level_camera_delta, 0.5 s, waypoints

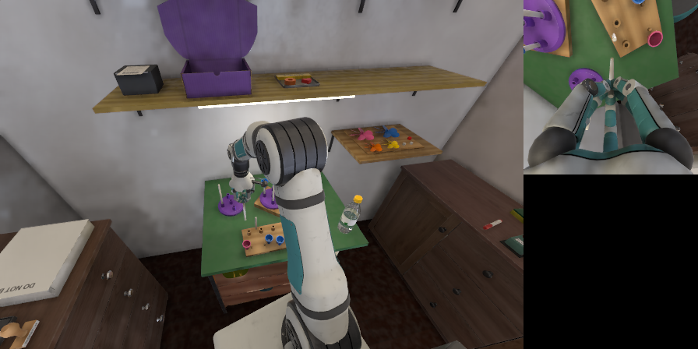R -80 658 595, 0 100 0, -95 0 -31, 5, tips 0 -9 147, 9 -3 148, 7 9 146, -7 9 147, -10 -2 148. Base. Camera 1669, 0 65 76, 100 0 0

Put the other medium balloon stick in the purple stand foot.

R456491654500500500495t500509495i484505490m493490493r509489492l515504491
